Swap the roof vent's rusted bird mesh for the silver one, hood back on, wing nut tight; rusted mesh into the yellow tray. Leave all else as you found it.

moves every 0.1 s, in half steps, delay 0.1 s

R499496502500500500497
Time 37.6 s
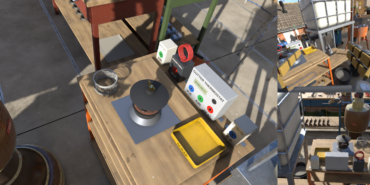C551 R418617287600507497496514401132e349509304

R507498511496496501500
R521498523491490505494
R537500538483484507500
R550500549478478510495
R556502553478474510500
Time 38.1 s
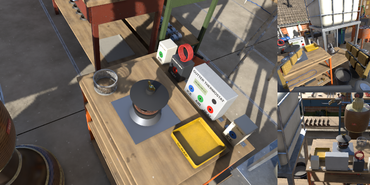C551 R426617294599512507507503400123e354507308

R556502555476474511494
R556502555476474511500
R554500556476472511494
R554500556476474511500
R556500553474474511494
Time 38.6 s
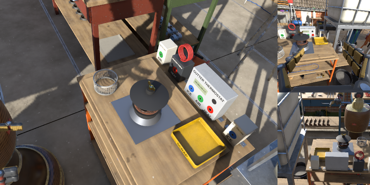C551 R442619308593526527532484407113e363503319

R554500554475474513500
R554500554476474513495
R554500554476474511500
R556500553476474511495
R556500553476474511500
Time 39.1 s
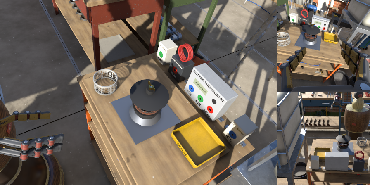C551 R457620323580543541556469423103e367499329

R554502554476474511495
R555500551476474511500
R555500551473472509495
R555502551474472511500
R555502551476474511494
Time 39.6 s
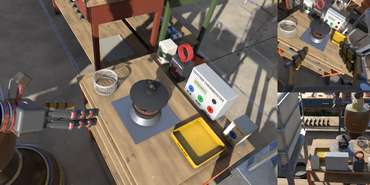C551 R473621338563561547576461449093e373496334

R555500551476474511500
R553500552475474509495
R555498551475474509500
R553500552476476511495
R555500549478476510500
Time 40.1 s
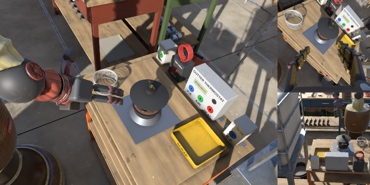C551 R487622350547576545589460476084e382496337

R555500549477474508494
R553500550475474509500
R551500550476474511495
R550502549476474511500
R547502543478474510495
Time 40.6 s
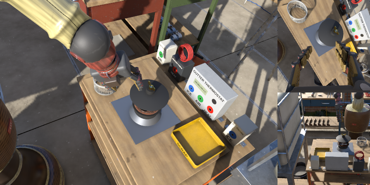C551 R504624365526590534595469510073e401499345

R544502540477474508500
R541502539475474509495
R539502537476474511500
R536502534478474510495
R533504530477474508500
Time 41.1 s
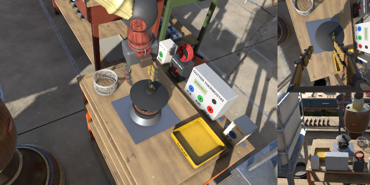C551 R515625375511598519592483536064e414506352

R530504527475474509496
R536508534479478508500
R549516545487484506500
R544526540491490505500
R524530520494494502500
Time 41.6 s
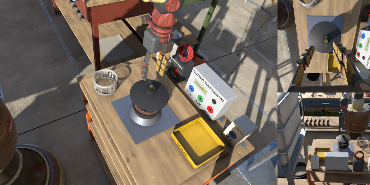C551 R527630386500600501583499556057e431522364

R505520505496496501500
R497504497499498498497
R497496497
hold
hold
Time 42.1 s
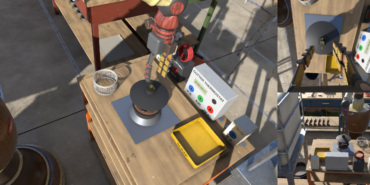C551 R528632387500600500582500557056e432524366

hold
hold
hold
hold
hold
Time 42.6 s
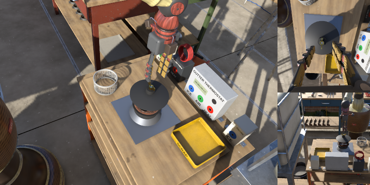C551 R528633387500600500582500557054e432524366

hold
R497494497
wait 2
R497496497
hold
R497500497
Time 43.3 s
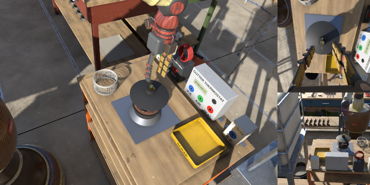C551 R528632387500600500582500557054e432524366

R493516496
R490536494
R492550494
R495554495
R495544497
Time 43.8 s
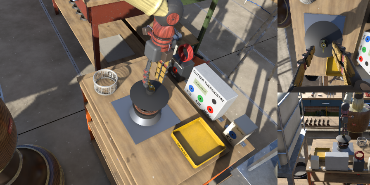C551 R527641386500600500582500557054e433526366

R495530497
R497514497500500500500
hold
hold
R498496499500500500460
R498496499500500500460
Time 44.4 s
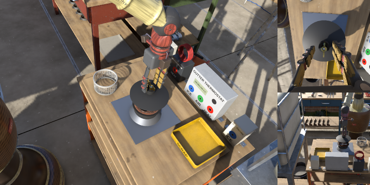C551 R526647386500600500582500557054e435529366

R498496499500500500460
hold
R498496499502500499460
R498496499502500499460
R499496496500500500466
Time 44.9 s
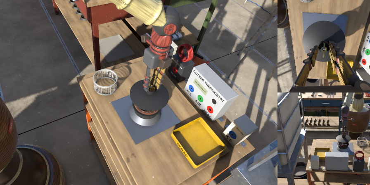C551 R526647386500600500582500557025e435529366

hold
hold
hold
hold
hold
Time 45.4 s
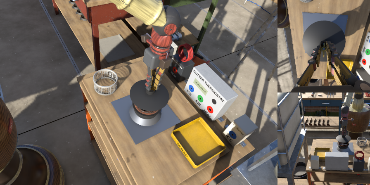C551 R527647386500600500582500557015e435529366

R497496497500454500500
R497496497500408500500
R497496497500392500500
R497496497500390500500
R497496497500388500500
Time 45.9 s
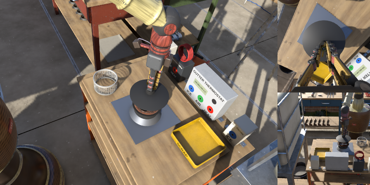C551 R527647386500600500522500597015e435529366

R498496499500390500500
R498496499500392500500
R498496499500390500500
R498496499498390501500
R498496499498390501500
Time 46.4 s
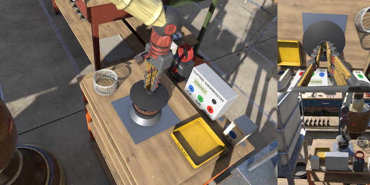C551 R527647386500600500428500569015e435529366

R498496499501390502500
R498496499501392502500
R498496499500392500500
R498496499500390500500
R498496499498390501500
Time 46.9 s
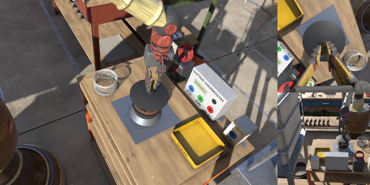C551 R527647386500600500403500474015e435529366

R498496499500390500500
R498496499500390500500
R498496499500390500500
R498496499500392500500
R496496499500398500500
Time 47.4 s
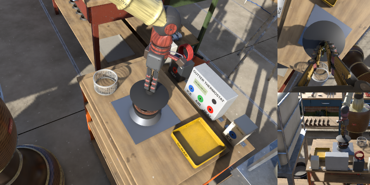C551 R527647386500600500472500404015e435529366

R498496499500436500500
R498496499500478500500
hold
hold
R498496499500500500539
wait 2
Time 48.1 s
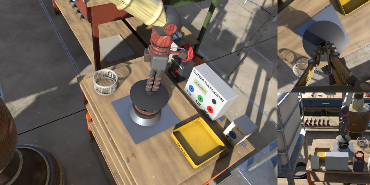C551 R527647386500600500500500400015e435529366

hold
hold
hold
hold
hold
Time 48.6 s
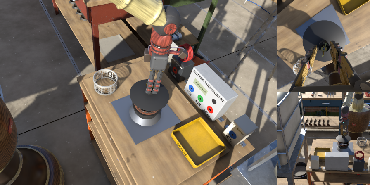C551 R527647386500600500500500400051e435529366

hold
hold
R497498497500524500500
R497496497500568500500
R498496499500600500500
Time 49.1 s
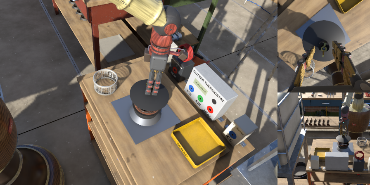C551 R527647386500600500477500403054e435529366

R499496498500610500500
R499498498500612500500
R497498497500612500500
R497496497500610500500
R497496497499610498500
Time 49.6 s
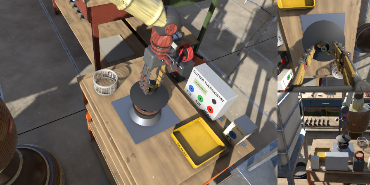C551 R527647386500600500408500461054e435529366

R498496499499612498500
R498496499500612500500
R499496498500610500500
R499498496500610500500
R497498497500610500500
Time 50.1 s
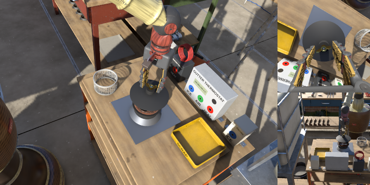C551 R527647386500600500427500568054e435530366

R497496497500610500500
R498494499501612498500
R498496499501612498500
R497496497500610500500
R497496497500610500500
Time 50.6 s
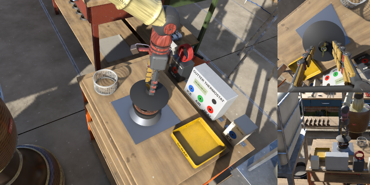C551 R526647386500600500522500598054e435529366

R498496499500612500500
R498496499502612499500
R498498499502610499500
R498496499500610500500
R498496499500610500500
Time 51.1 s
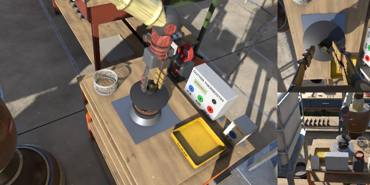C551 R526647386500600500595500530054e435530366

R498496499499610498500
R498498499499612498500
R498496499500612500500
R499498498502610499460
R499498498502610499460
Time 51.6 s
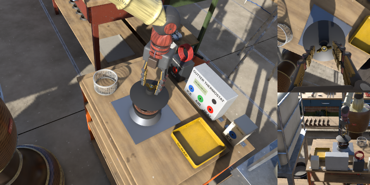C551 R527647386500600500574500433054e435530366

R498498499500586500460
R498496499500542500500
R498496499500486500500
R497496497500432500460
R497496497500398500460
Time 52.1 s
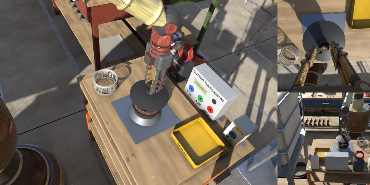C551 R527647386500600500562500422035e435530366

R495496497500388500465
R492496500500388500500
R491496498500388500500
R497496497500388500500
R497496497501388502500
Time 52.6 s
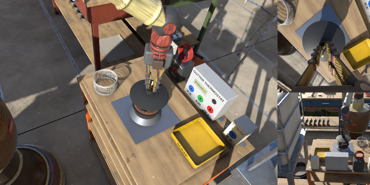C551 R527647386500600500600500504016e435529366

R497496497501388502500
R497496497500390500500
R497496497498390501500
R497496497498388501500
R497496497500388500500
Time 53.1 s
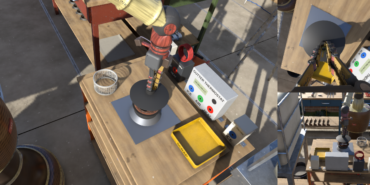C551 R527647386500600500547500588015e435529366

R498496499500388500500
R498496499498388501500
R498496499498390501500
R498494499500390500500
R498494499500388500500
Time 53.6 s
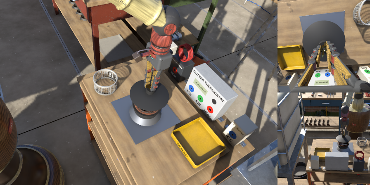C551 R527647386500600500439500579015e435530366

R498494499498388501500
R498494499498388501500
R498494499500388500500
R498494499500388500500
R498494499498390501500
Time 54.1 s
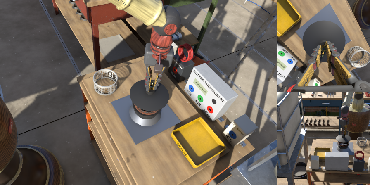C551 R527647386500600500401500487015e435530366

R498494499500390500500
R498494499500388500500
R496494499498388501500
R496494499498388501500
R496494499500388500500
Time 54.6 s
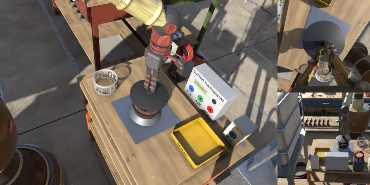C551 R527647386500600500452500412015e435530366

R495494497500414500500
R497496497498458501500
hold
hold
R498496499500500500540
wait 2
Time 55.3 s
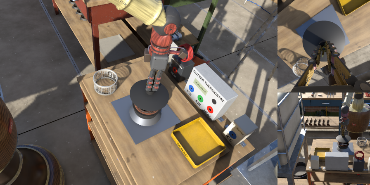C551 R527647386500600500500500400015e435530366

hold
hold
R495496497
hold
hold
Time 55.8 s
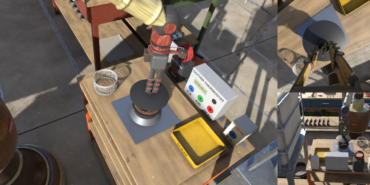C551 R526647386500600500500500400036e434530366

hold
hold
R499496498500508500500
R499496498500548500500
R498496499500588500500
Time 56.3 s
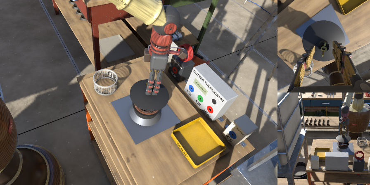C551 R527647386500600500485500401055e435530366

R498496499500606500500
R499496496500610500500
R499496496500612500500
R498498499499612498500
R498498499499610498500
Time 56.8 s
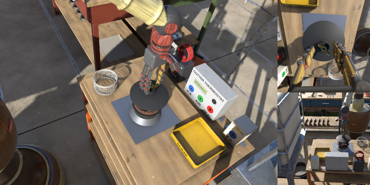C551 R527647386500600500408500461055e435530366

R497496497500610500500
R499494496502612499500
R499496496500612500500
R497498497500610500500
R498498499499610498500
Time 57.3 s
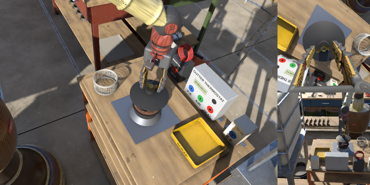C551 R527647386500600500420500560055e435530366

R498496499499610498500
R498494499500610500500
R497496497502612499500
R497498497502612499500
R497496497500610500500
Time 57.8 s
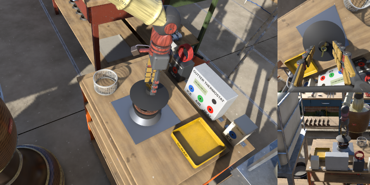C551 R527647386500600500502500600055e435530366

R498496499500610500500
R498496499500612500500
R498496499500612500500
R498496499499610498500
R498496499499610498500
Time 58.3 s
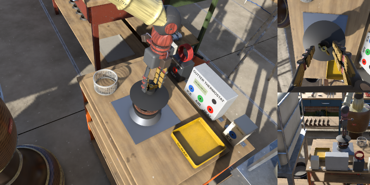C551 R527647386500600499592500540055e435530366

R498496499502610499500
R498496499502610499500
R498498499500612500500
R498498499500612500460
R498498499499610498460
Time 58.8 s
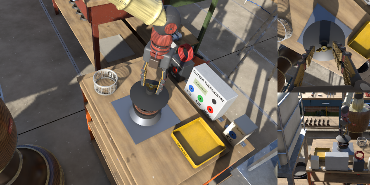C551 R526647386499600500580500440055e435530366

R499496498499602498460
R498496499500564500500
R498496499500516500460
R498496499500458500460
R497496497500412500463
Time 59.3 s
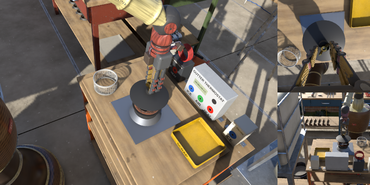C551 R527647386500600500554500416030e434530366

R495496497501390502500
R493496498501386502500
R497496497500388500500
R497496497500388500500
R497496497500388500500
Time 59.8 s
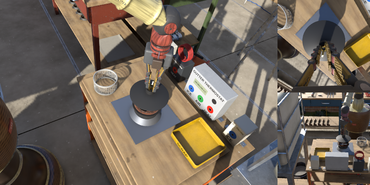C551 R527647386500600499600500493016e434530366

R497496497500388500500
R498496499501388502500
R498496499501388502500
R497496497500390500500
R497496497500390500500
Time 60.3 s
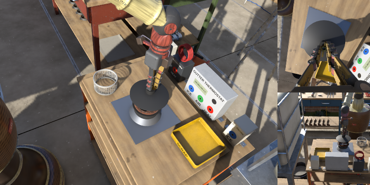C551 R527647386500600500556500583015e434530366

R497496497501388502500
R497496497501388502500
R498496499498388501500
R498496499498388501500
R498496499500390500500
